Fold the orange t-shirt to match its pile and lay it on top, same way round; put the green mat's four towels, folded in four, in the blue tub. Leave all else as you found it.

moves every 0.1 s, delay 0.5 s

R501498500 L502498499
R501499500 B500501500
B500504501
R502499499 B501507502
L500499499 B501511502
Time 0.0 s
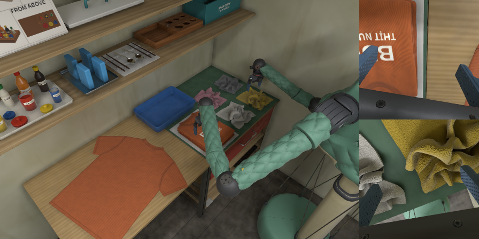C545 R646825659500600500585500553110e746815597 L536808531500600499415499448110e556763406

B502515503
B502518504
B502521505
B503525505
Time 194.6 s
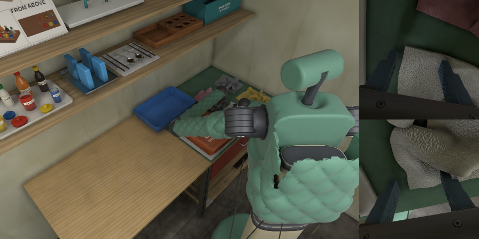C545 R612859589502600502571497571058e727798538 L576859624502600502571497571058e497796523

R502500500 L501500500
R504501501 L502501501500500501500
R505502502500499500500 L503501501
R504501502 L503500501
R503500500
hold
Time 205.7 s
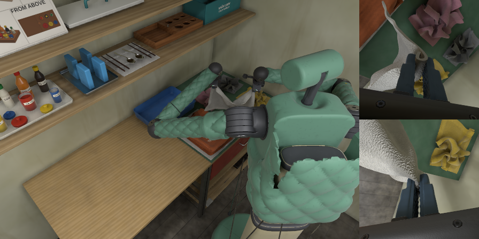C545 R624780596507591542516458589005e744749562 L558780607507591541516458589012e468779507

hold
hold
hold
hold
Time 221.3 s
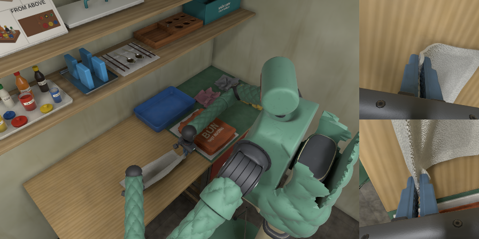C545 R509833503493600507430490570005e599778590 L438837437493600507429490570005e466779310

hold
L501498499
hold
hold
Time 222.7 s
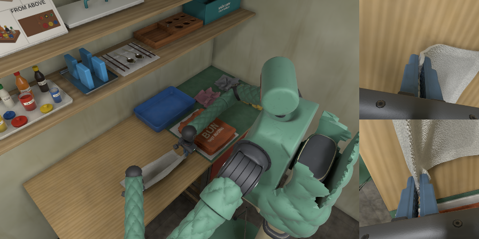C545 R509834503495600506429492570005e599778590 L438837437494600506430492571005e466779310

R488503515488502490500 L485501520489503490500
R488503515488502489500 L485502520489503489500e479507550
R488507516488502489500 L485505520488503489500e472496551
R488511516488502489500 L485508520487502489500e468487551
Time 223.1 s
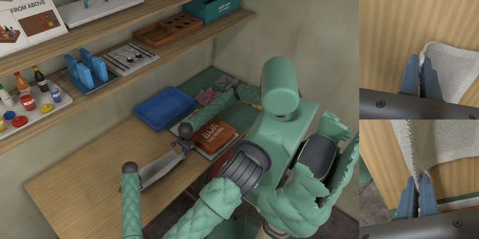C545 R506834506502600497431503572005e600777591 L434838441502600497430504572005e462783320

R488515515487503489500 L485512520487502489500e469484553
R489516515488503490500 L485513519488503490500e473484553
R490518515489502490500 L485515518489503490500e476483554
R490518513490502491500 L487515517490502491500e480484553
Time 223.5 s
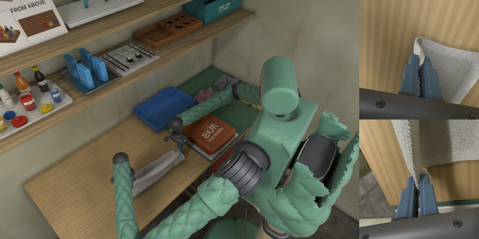C545 R501836512515597482435524572005e599777591 L428839449515597482435524572005e456786335

R490519513491502492500 L488515517491502492500e483484553
R491520512492502493500 L489515516492502493500e486485552
R493517510493501494500 L490513513493501495500e490487548
R495514507495501495500 L492511510495501496500e493490542
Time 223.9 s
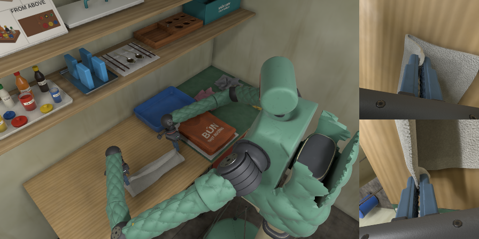C545 R495844520531587462444549567004e595780587 L420846458531587461445550567005e442778360

R497509505497501497500 L496507506497501497500e496493532
R499506503498500498500 L498503503498501498500e498496526
L500500502e501500518
Le502503514
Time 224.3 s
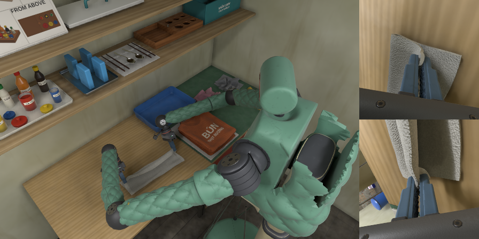C545 R491852525538579451451562561004e591783584 L415853464538578451451562561005e437772375

hold
hold
hold
hold
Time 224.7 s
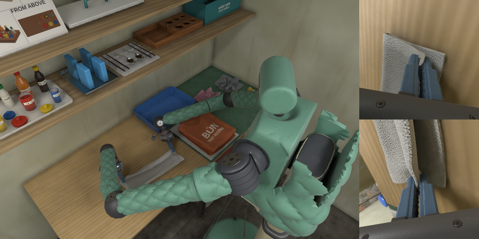C545 R489856526541574447454567559004e588785581 L413856467540575447455567559005e434768385

R501499500
hold
R501499500
hold
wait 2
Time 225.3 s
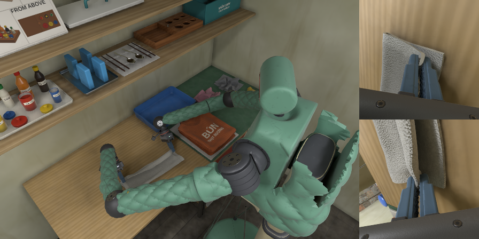C545 R489856526541575448454567559004e588785581 L413856467540575447455566559005e434768386

hold
R503497497500501500510 L504496497500500500510e499498508
R506495494500501500521 L506495494500500500521e497494505
R506494495 L505494494e496493506
R504494497499500500518 L504494497500500500528e497494509
R502494499 L502493500e497494511
R500494501500500500508 L501493501500500500508e496493513
R498494504 L499494504e496493518
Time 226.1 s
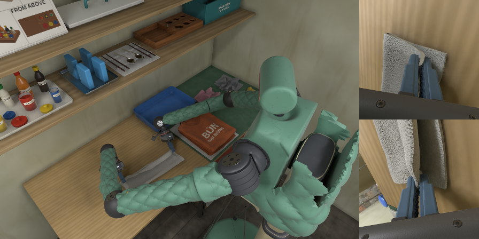C545 R489856526541575447454566559007e588786581 L413856466540575447454566559005e434767385

R496494507500500500507 L496493507500500500507e498494520
R493493510 L494492510e499497524
R492493511 L493493511
R495495507 L495495508
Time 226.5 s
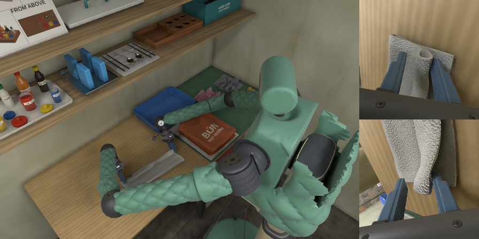C545 R490854524541574447455567559043e589785582 L414853465540575447454566559043e432763383

hold
hold
hold
hold
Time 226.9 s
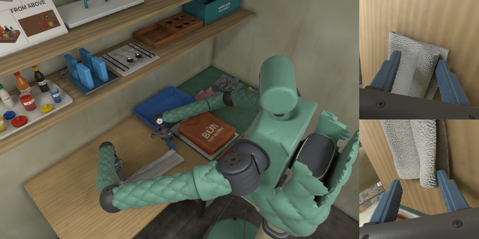C545 R487851528541574447455567559050e587783582 L411851469541575447455567559050e430759388

hold
hold
R501501501505499505500 L501501500505499504500
R501504500510499509500 L501504500510499508500
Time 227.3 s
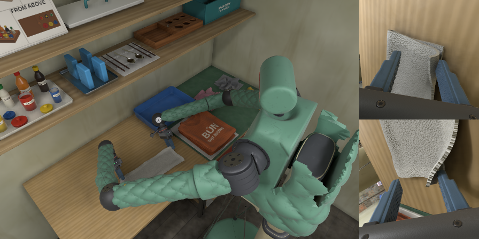C545 R487851529541574447455567559050e586783582 L411851470541575447455567559050e430759389

R502504499512500510500 L502504499512500510500
R502504500512500510500 L502503500512500510500
R502504501512500510500 L501504500512499510500
R501505500513500510500 L501505500512499510500
R501505500513500510500e500495504 L501504500512500510500
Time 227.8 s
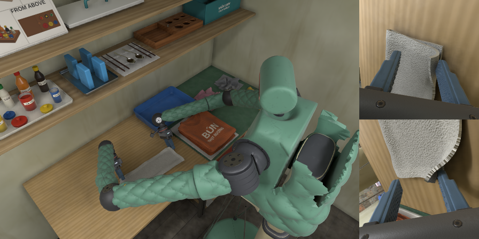C545 R487852529539577449453564560050e587783583 L411852470539577450453564561050e430759387

R501504500512500510500 L501502501513500510500e501499482
R501503501512500510500 L501502500513499510500
R501502500512500510500 L502502500512500509500
R501502500512500510500 L502502500512500509500
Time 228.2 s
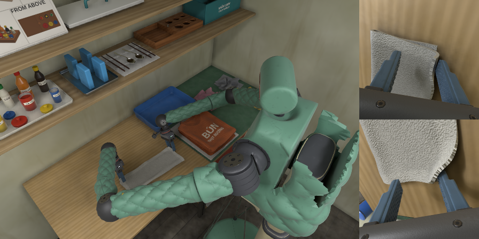C545 R487854529527590465444544570050e591781586 L411854470527590465445544570050e430758375

R502502501512500509500 L501502500512499509500
R500502502508500507500 L500501502508499507500
R498502504504499504500 L498501504504500504500
R495502507 L495501508
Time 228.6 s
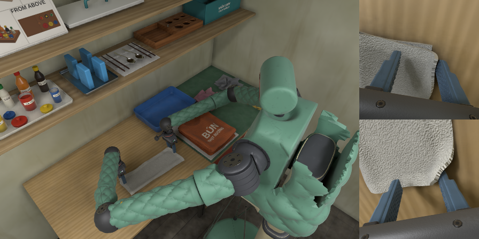C545 R487856529512598485439519577050e594779588 L411856470512598485439520577050e431757361

R493501511501500500500 L493501510
R492500511 L493500512501500500500
R493499511 L492498511
R492498511 L492498511
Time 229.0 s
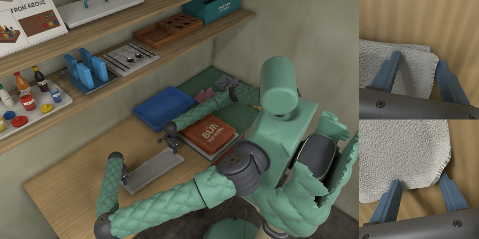C545 R487858529500600499438501579050e596779589 L411858470501600499438502578050e432757355

R492498512 L492498512
R494499510 L494498510
R496498507500501500500 L496497506
R497494502500505501500 L497494501
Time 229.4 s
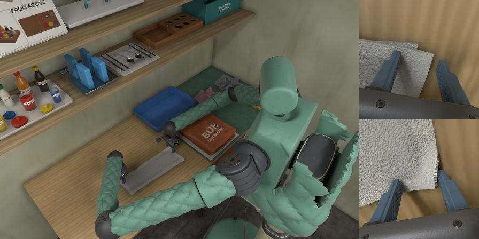C545 R484859533500600500438500578050e595779588 L408859474501600500438501578050e432758358

R498489497500510501506 L498490497
R498482492500512500500 L498483492e497492500
R497477489500513500500 L496478489
R495476488500513500500 L494476487
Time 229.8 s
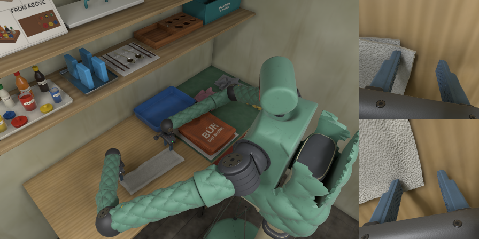C545 R480859538500600500438500578050e593778589 L404858479501600500438500578050e432759363

R495479487500513500505 L496478487
R495485486500515500500e486503493 L496480488
R495490486500517500500 L497483489
R495493486500518500500 L497485488
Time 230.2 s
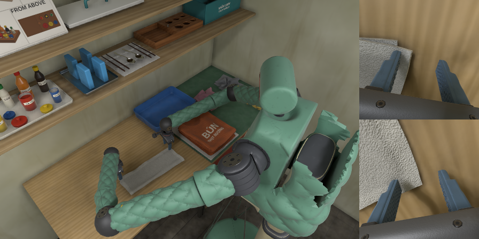C545 R478855537500600500448500585056e592778588 L402855478501600500438500578050e431757361

R495494484500518500500 L498486488
R495494483500519500500 L499486488
R495494482500519500500 L499486487
R495495480500519501500 L499487487
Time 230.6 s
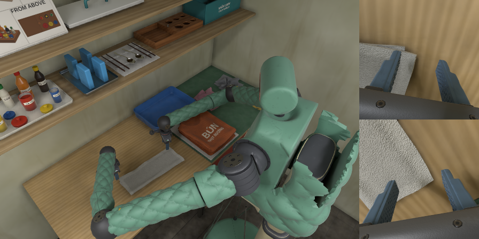C545 R475846531500600501470499595061e588779586 L400845472501600500438500578050e430751354

R495495480500519500504 L500488487
R494495479500519500500 L500489486
R494496478500519500500e484511483 L500489486
R494496476500519501500 L501489485
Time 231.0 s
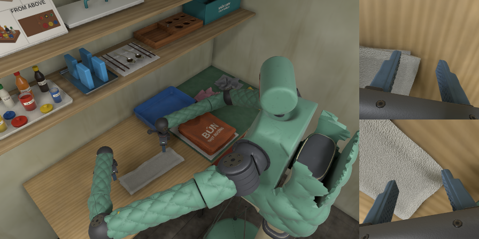C545 R472843524500600501498499600061e584784581 L398840466501600500438500578050e431748348

R493495476500519501500 L501489485
R493496474500518500500 L501490485e500493494
R493497473500519500500 L502491484
R493498472500519500500 L502491484
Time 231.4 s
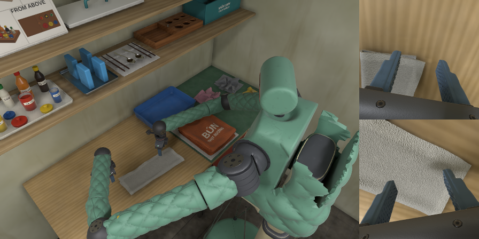C545 R469842515501600500526499596065e579789574 L397835460501600500438500578050e431745342

R492498471500519500505 L502492483
R493498470500519500500 L503494483
R493498472500518501500 L503495484
R496498482500511501500e488505483 L503496490
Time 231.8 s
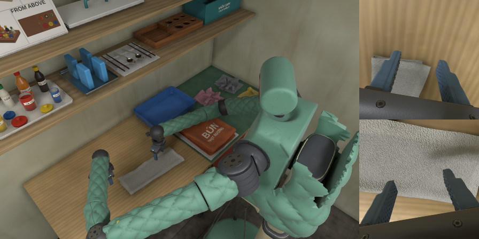C545 R466841506500600500549499587065e575794568 L397832455501600500438500578050e432742337

hold
hold
hold
R501498500500500500500 L501498500
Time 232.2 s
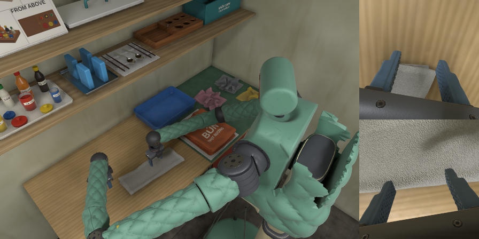C545 R461841491501600500574499567070e568802555 L397830446501600500438500578050e434739329

R501498499
hold
hold
hold
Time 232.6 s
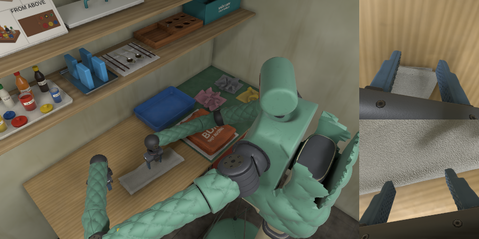C545 R461841489500600500578500562070e568802554 L398829445501600500438500578050e435738329

hold
hold
hold
hold
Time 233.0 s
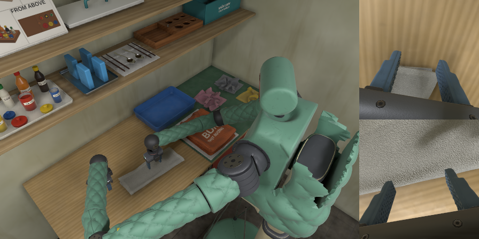C545 R460840488500600500578499562070e567802554 L397829445501600500438500578050e435738329

hold
R502499501 L502498502
R503499503500498500500 L502498503
R504498507499496500500 L502498505499500500500
R505498510499494500500 L502499506
R507499513499492500500 L503500509
R508499514499490500494 L504500511499500500500
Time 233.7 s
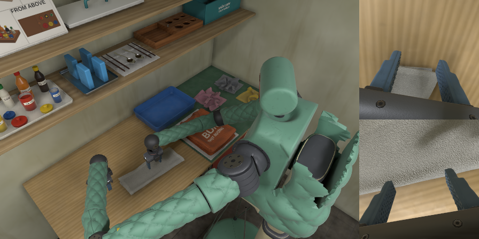C545 R461841489500600500578499562070e568802554 L397829445501600500438500578050e435738329

R509498518499488500500 L504500512
R510498520499487501500 L503501513499500499495
R511499523499485501500 L504503515
R512499524498483500493 L505503517499500499500
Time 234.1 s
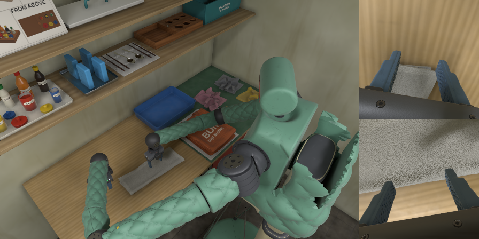C545 R462841492501600499573500569070e570800557 L398830447501600499438501578050e434739331

R512499525498482500500 L505504517498500499500
R511499524498481500500e508485519 L504504517
R511499522499481500500e507484518 L504505515499500500500
R510498521499482500494 L504505514499500499495
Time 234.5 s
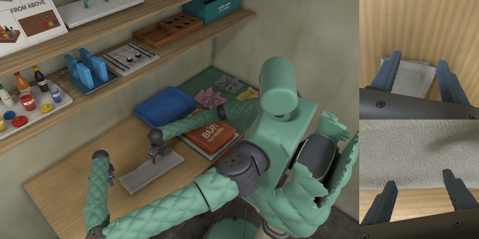C545 R466841501500600498558502582064e575797565 L399831453502600498438503578045e432742337

R510499520498482500500 L504506514498500499500
R509500520498482500500 L505506514
R509500519498482500500 L505506513499501499500
R508499517498481500493 L504506512499501499500
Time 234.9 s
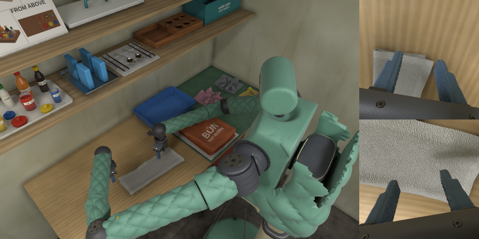C545 R470841510501600496536504593057e580792572 L400833459503600496438505578045e431744343

R507500515498482500500 L505506511499500499500
R507500516499482501500 L505507510499500500495
R507500515499482501500 L505508510498500500500
R506500513498481500493 L505508509498500499500
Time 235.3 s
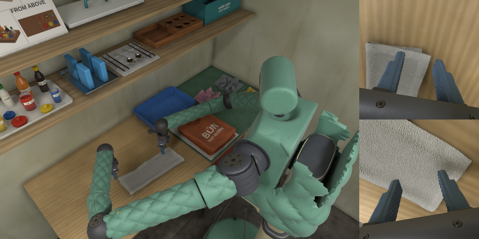C545 R474841519502600494509506599051e585787579 L402836465505600494438508578040e430746350

R505500511498481500500 L505508508
R504501511498482500500 L505508508
R504502510499485500500 L504509507e499506517
R504503509499489500500 L504510506
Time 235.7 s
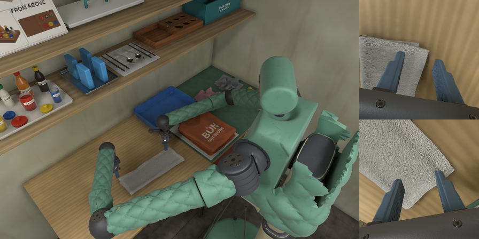C545 R477842526504600492479509597044e589781585 L403841471506599491439510578035e429750357

R504508508499492500500 L505510506
R503512507500493500500 L505511505500500500500
R502515506500494501500e496501498 L504511504
R502516505499495501500 L503510504
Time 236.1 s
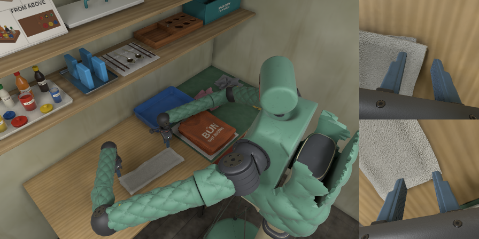C545 R478843530506599491456511589037e590779587 L405844474507599490439512578035e429752360

R502514503499496500500 L503508503
R502513502500497500500 L503507502
R501509502500497500500 L502505502
R501507502 L502504502
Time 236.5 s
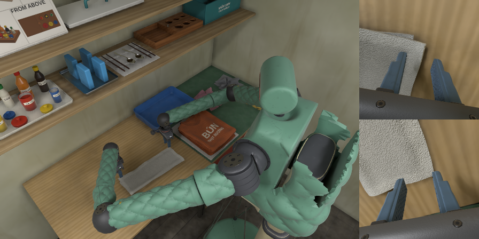C545 R479847534507599491445512583037e591778588 L406850476507599490439512578035e430754364

R501504501500499501500 L502502501
L502500500
R502500500500499500500 L502499500
R501499500
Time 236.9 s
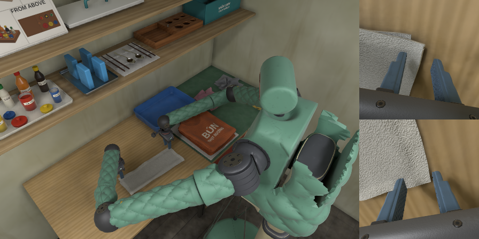C545 R479854535508599490440513579037e591779587 L407854477507599490439512578035e430757366

hold
hold
hold
hold
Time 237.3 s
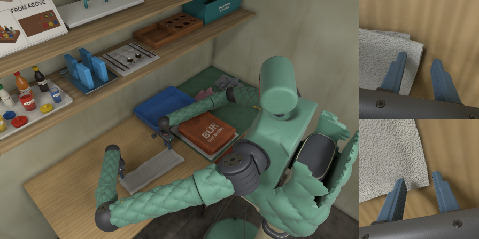C545 R479856535508599490439512578037e592780587 L407855478507599490439512578035e430757366

R502502501 L501502499
R503506501 L501506498
R504508500 L501507498
R503507500 L500506498
L500503499
R502500500
